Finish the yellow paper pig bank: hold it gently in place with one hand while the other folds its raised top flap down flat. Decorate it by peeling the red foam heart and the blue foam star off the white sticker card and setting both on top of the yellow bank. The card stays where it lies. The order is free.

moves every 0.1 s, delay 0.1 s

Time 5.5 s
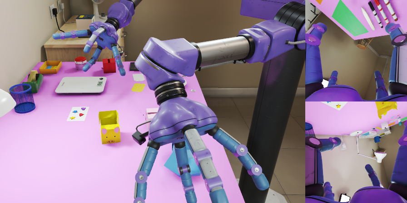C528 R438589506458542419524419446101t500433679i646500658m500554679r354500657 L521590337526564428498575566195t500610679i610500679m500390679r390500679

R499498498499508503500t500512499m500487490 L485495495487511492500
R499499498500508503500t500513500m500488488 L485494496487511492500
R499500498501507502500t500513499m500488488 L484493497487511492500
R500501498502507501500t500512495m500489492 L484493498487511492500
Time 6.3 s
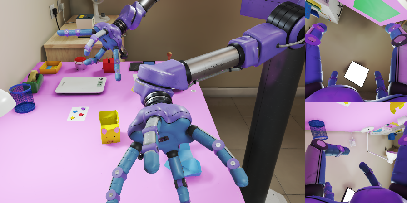C528 R437589505439542433516423437040t500466665i646500658m500526663r354500657 L507582333508526404536589527195t500610679i610500679m500390679r390500679

R503502496505505499500t500507498 L483495504488511491500
R503502495506505498500t500505500 L483495504488511491500
R502501493507504498500t500499501m500499499 L483495505487511491500
R502501490507502498500t500496501i498500501m500493496r502500501 L484496507487511491500
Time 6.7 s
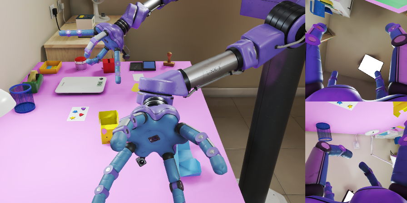C528 R438590503436549441510429430032t500473663i646500658m500525663r354500657 L499579335495508400550586504195t500610679i610500679m500390679r390500679

R500500488507501498500t500502500i499500500m500499500r501500500 L483497508487511492500
R498500486507500498500t500504499i501500499m500501501r499500499 L483498510488511491500
R496499484507498497500 L483498511488511491500
R494500483507498497500 L483498512487511491500
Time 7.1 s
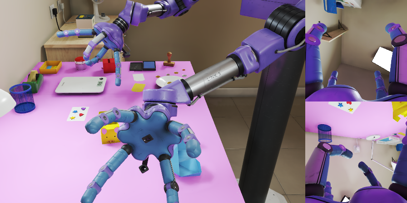C528 R437591498438557446508436423029t500475663i646500657m500524663r354500657 L492578339479492402560578481195t500610679i610500679m500390679r390500679

R491500483507498498500 L484499513487511491500
R490501483507497498500 L485500514487511491500
R488502483507497498500 L484500515487511491500
R487503482507497497500 L485501516487510491500
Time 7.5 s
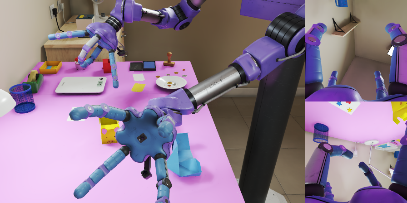C528 R433591491442564450510444418030t500475663i647500657m500524663r353500657 L484577346463478410565564458195t500610679i610500679m500390679r390500679

R487504482507497497500 L485502517487510491500
R487505483507498497500 L485502519487510491500
R488507484506498497500 L486504520487510491500
R488508484506498497500 L486503521486510491500
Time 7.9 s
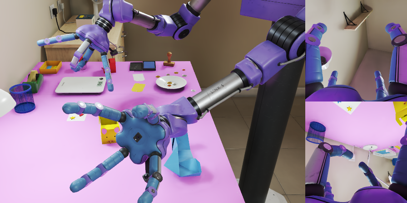C528 R428594483448572454511452413030t500475663i647500657m500524663r353500657 L478577354448469421565545439195t500610679i610500679m500390679r390500679

R489508485507498497500 L487504522486511492500
R490508485507498497500 L487505524487511492500
R491509486507498496500 L488506524487510492500
R492510487506498496500 L488506525486510492500
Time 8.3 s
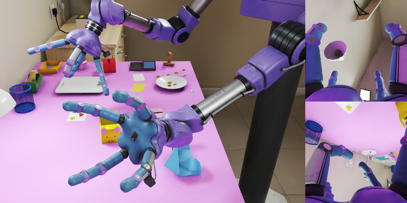C528 R424598477453578459512460409030t500475663i647500657m500524663r353500657 L471579364433462436559524423195t500610679i610500679m500390679r390500679

R493510487506498496500 L489508526486510492500
R494510488507498497500 L490508527486511492500
R495509490507499497500 L490508527486511492500
R496510490506499496500 L490508527486510492500
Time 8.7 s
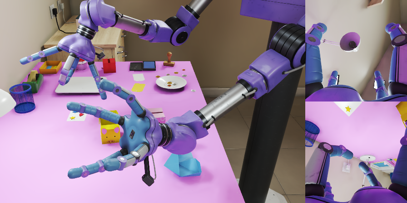C528 R422602472459584465513468406030t500475663i647500657m500524663r353500657 L466582376420460455549501413195t500610679i610500679m500390679r390500679

R497510491506498496500 L491508529486510492500
R498510491507498496500 L491510530486511493500
R499509492507498496500 L493510529486511493500
R499510493507499496500 L492509529486511493500
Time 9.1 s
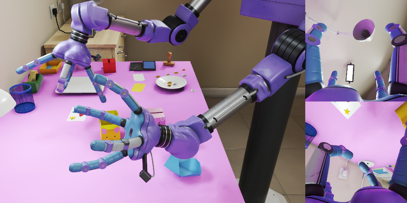C528 R421607469465590473514476404030t500475663i647500657m500524663r353500657 L462586389411463475535478409195t500610679i610500679m500390679r390500679

R500510494506499497500 L493511531486511493500
R501509494507498497500 L494511531486512493500
R501509494507498496500 L494511530486512493500
R502508495507498496500 L495512531486512493500
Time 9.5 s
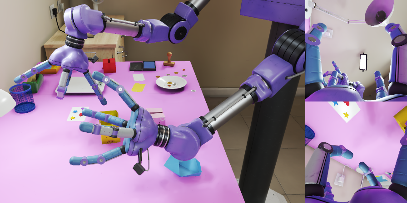C528 R421611467471594481516485402030t500475663i647500657m500524663r353500657 L459591403405470496517457411195t500610679i610500679m500390679r390500679

R502508497506499497500 L496511531487511494500
R502508498506499497500 L496511530487511494500
R502507498506499497500 L497512530486512494500
R503506498505498497500 L496511529486512494500
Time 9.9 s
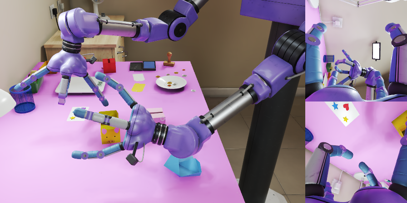C528 R422614466476596489517493402030t500475663i647500657m500524663r353500657 L457597416403480517499439421195t500610679i610500679m500390679r390500679

R503505499505498498500 L497510528487512494500
R503504500504499498500 L498509527488511494500
R502504499504500498500 L499508521489510495500
R501504500503499499500 L499506517491508496500
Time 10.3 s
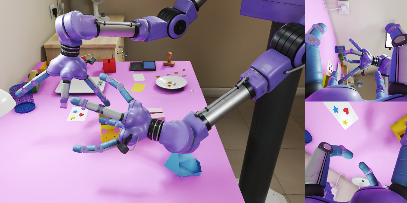C528 R423616466479598494519498402030t500475663i647500657m500524663r353500657 L456602428406492533483427434195t500610679i610500679m500390679r390500679

R501503500502499499500 L500503509
L500501503499502499500
hold
L500499499500500500500
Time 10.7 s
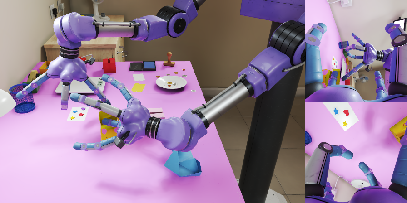C528 R424617466480598496520500402030t500475663i647500657m500524663r353500657 L456603430407496537478425438195t500610679i610500679m500390679r390500679

hold
R500502499 L499500502498501499500
R500505498 L498502506495502499500
R501507497 L496503509493503498500
R501508496 L496504510493503498500
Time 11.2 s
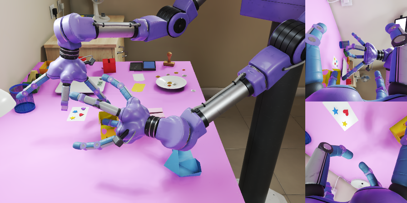C528 R424618465480598496520500402030t500475663i647500657m500524663r353500657 L456603432408498539477422442195t500610679i610500679m500390679r390500679

R501509496 L496503509492503498500
R501509496 L497504509493503498500
R501509496 L497502508494503498500
R501508497 L498502507495502498500
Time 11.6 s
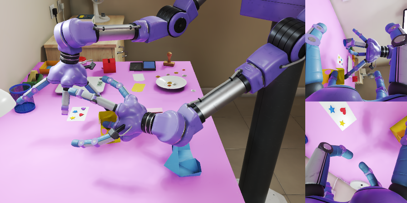C528 R424622463480598496520500402030t500475663i647500657m500524663r353500657 L454605436410505543472417451195t500610679i610500679m500390679r390500679

R500505497 L498501504496501499500
hold
L500500501
hold
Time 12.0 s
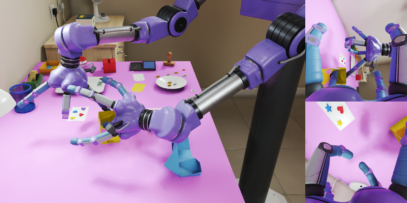C528 R424624462480598496520500402030t500475663i647500657m500524663r353500657 L454606438410508544470416455195t500610679i610500679m499392679r390500679

hold
hold
L500501500
L500502500m501498499
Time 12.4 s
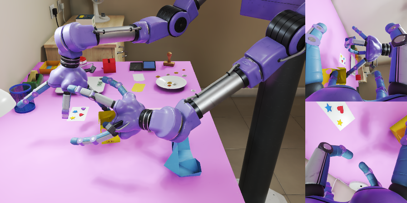C528 R424624463480598496520500402030t500475663i647500657m500524663r353500657 L454605438410508544470416455195t500610679i610500679m500391679r390500679

hold
hold
hold
R501497498 Lm501496499
R501495495
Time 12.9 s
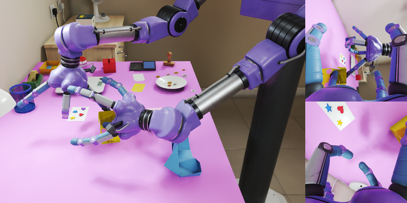C528 R424624463480598496520500402030t500475663i647500657m500524663r353500657 L454606438410508544470416455195t500610679i610500679m499392679r390500679

R501494492 Lm502495499
R501495491 Lm502496498
R502496490
R503498490 Lm502495498
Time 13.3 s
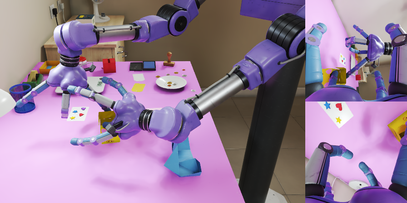C528 R425621459480598496520500402030t500475663i647500657m500524663r353500657 L454606438410508544470416455195t500610679i610500679m500392680r390500679

R503500489
R502501489 Lm502495498
R501504491 Lm502495498
R501506493
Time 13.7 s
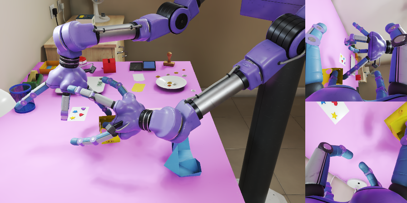C528 R426621455480598496520500402030t500475663i647500657m500524663r353500657 L454606438410508544470416455195t500610679i610500679m500391679r390500679

R501506493
R501505495
R501505497 Lm502494497
R500505499
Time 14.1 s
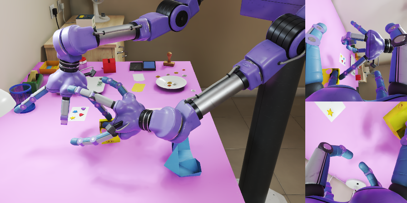C528 R426624453480598496520500402030t500475663i647500657m500524663r353500657 L454606438410508544470416455195t500610679i610500679m500391679r390500679

hold
hold
L500501500499501499500
hold
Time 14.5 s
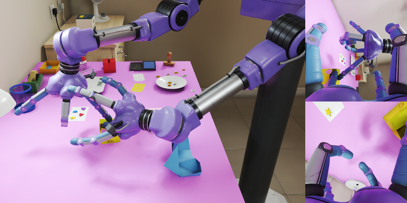C528 R426625452480598496520500402030t500475663i647500657m500524663r353500657 L454606438410508544470416455195t500610679i610500679m500391679r390500679

Lm502494498
hold
hold
R500501500
hold
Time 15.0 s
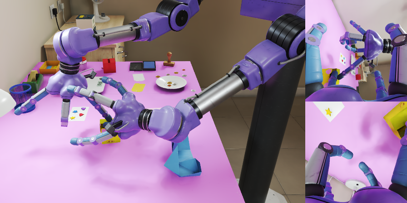C528 R426625452480598496520500402030t500475663i647500657m500524663r353500657 L454606438411509544469416455195t500610679i610500679m500390679r390500679

R500501500
hold
Ri499500501
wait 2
R500501500
Ri499500500
Ri500500499
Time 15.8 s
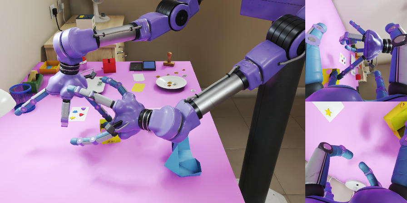C528 R426625452480598496520500402030t500475663i646500657m500524663r353500657 L454606438411509544469416455195t500610679i610500679m500390679r390500679

R500501500i499500500
Ri498500502
Ri501500499
hold
R500497502i500500501 L500498496500499501500
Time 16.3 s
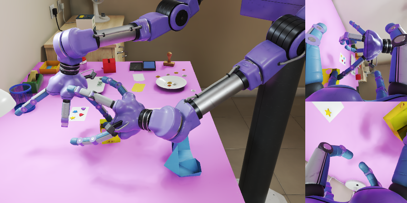C528 R426625452480598496520500402030t500475663i646500657m500524663r353500657 L454606438411509544469416455195t500610679i610500679m500390679r390500679

R500489506501499499500i501500500 L499491491502498502500
R500486516501498498500i499500502 L500486481502497503500
R500489529501497496500 L503484471502497504500m500501501
R501496541501496494500 L509489462501496504500m499504502
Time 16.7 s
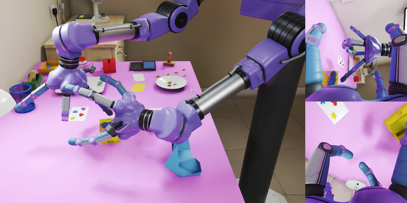C528 R427621459483598497522500402030t500475663i647500657m500524663r353500657 L454601430409504541474416452195t500610679i610500679m502385677r390500679

R500498546502496493500 L516498457500496504500m498505502
R501501549502495493500 L520504456499496503500
R501502550502495493500 L524511457498496501500
R500508548502495493500 L524510458497495500500
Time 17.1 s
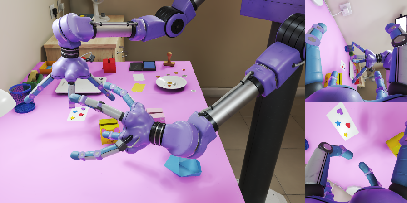C528 R427621479492600498529500404030t500475663i646500657m500524663r353500657 L462602412407501536480415452195t500610679i610500679m500390679r390500679

R500517543502496493500 L525512459497495500500
R501527535502497494500 L526511459497495500500
R501534523 L527509459497494500500
R500534511500499498500 L528506459497493500500
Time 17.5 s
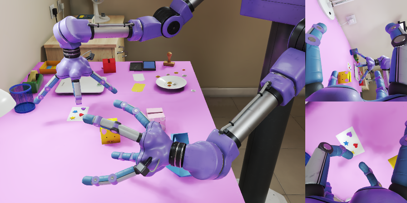C528 R428631493499600500533500406030t500475663i646500657m500524663r353500657 L472606394405502530484413454195t500610679i610500679m500390679r390500679

R500528504 L528504459497492500500
R500517501 L528500459497491500500
R500507499 L528498460497491500500
L529497462497490499500
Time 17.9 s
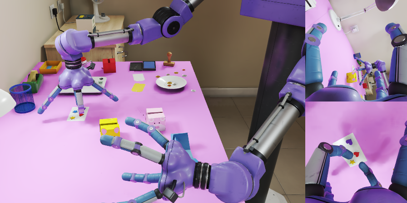C528 R428639494500600500534499406030t500475663i646500657m500524663r353500657 L483607376403499522490411456195t500610679i610500679m500390679r390500679

L528498465497490498500
R500500500 L525499472497491497500
L521500479497492496500
L515500489498493495500
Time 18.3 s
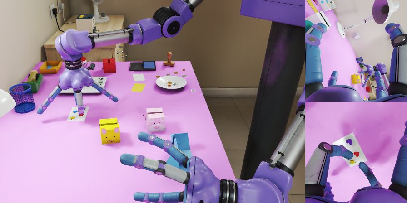C528 R428639494500600500534500406030t500475663i646500657m500524663r353500657 L493608362401499516494409459195t500610679i610500679m500390679r390500679

L509499497
hold
hold
hold
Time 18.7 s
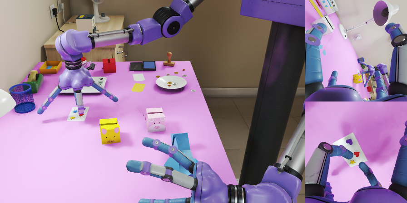C528 R428639494500600500534500406030t500475663i646500657m500524663r353500657 L494609361401500516494409459195t500610679i610500679m500390679r390500679

R500506500
R501512499
R501515499
R500512499
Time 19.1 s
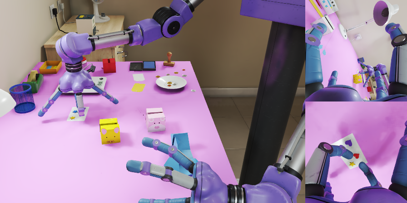C528 R428643494500600500534500406030t500475663i646500657m500524663r353500657 L494609361401500516494409459195t500610679i610500679m500390679r390500679

R500509500
R500507500
hold
hold
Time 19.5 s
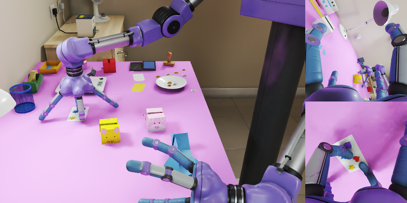C528 R428646494500600500534500406030t500475663i646500657m500524663r353500657 L494609361401500516494409459195t500610679i610500679m500390679r390500679

hold
R500501501
R500502500
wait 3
Rt500504500m500495500
hold
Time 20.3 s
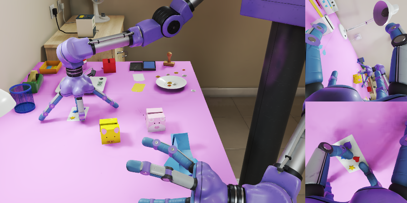C528 R428646494500600500534500406028t500476662i646500657m500524663r353500657 L494609361401500516494409459195t500610679i610500679m500390679r390500679

Rt500504500
Rt500504500m500495500
Rt500504501m500496501
Rt500504501m500496501
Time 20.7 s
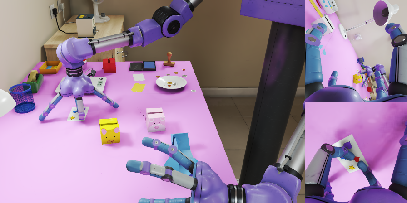C528 R428646494500600500534500406015t500482662i646500657m500517662r353500657 L494609361401500516494409459195t500610679i610500679m500390679r390500679

Rt500504501m500499501
Rt500501499i499500501m500498498r502500502
Rt500502497i495500504m500495495r506500505
Ri493500506r507500506
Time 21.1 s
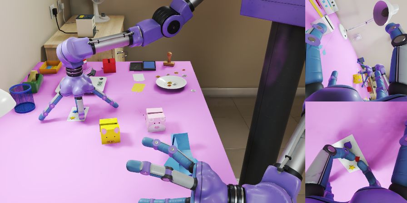C528 R428646494500600500534500406014t500483663i645500659m500517663r355500659 L494609361401500516494409459195t500610679i610500679m500390679r390500679

R500501500t500503498i492500506m500494497r508500506
Ri492500506r508500506
Ri492500506r508500506
Ri492500506r508500506
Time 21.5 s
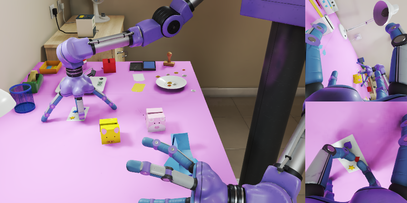C528 R428646494500600500534500406012t500483662i637500664m500515662r362500664 L494609361401500516494409459195t500610679i610500679m500390679r390500679

hold
R501501501i492500505r508500505
R501501501497500499500i492500505r508500505
R500500501494500498500i492500505r508500505
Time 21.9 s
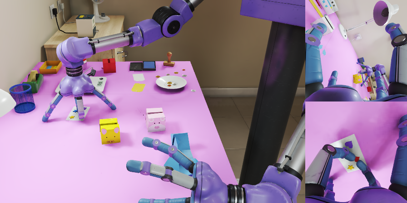C528 R428645494500600498534498406012t500484662i634500667m500515662r366500667 L494609361401500516494409459195t500610679i610500679m500390679r390500679

R500499502493500497500i492500505r508500505
R500498501493500497500
R500496501495500498500i492500505r508500505
R500493500i492500505r508500505
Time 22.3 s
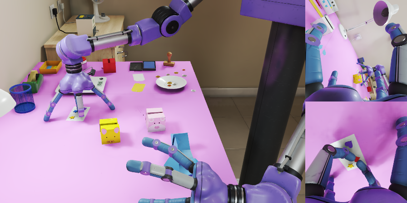C528 R428644494504599489533489406011t500484662i628500671m500514662r372500671 L494609361401500516494409459195t500610679i610500679m500390679r390500679

R500490500501500500500
R500488500502500501500i496500502r504500502
R500492500
hold
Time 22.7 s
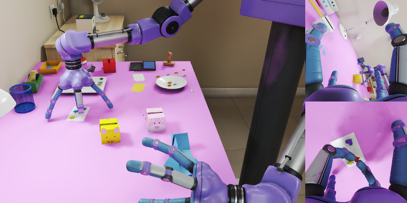C528 R428640494503600491534490406011t500484662i621500675m500514662r378500674 L494609361401500516494409459195t500610679i610500679m500390679r390500679

hold
R500487500500499500500
R501474499501497500500
R504467493501491501500
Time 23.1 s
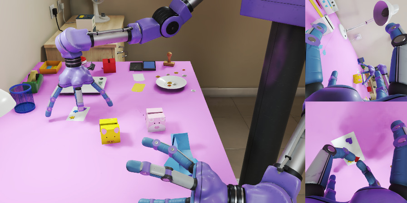C528 R428635494503600491535491407011t500484662i621500675m500514662r379500674 L494609361401500516494409459195t500610679i610500679m500390679r390500679

R509469486501486501500
R513479481501483500500
R515490478501481500500
R517497476501480501500
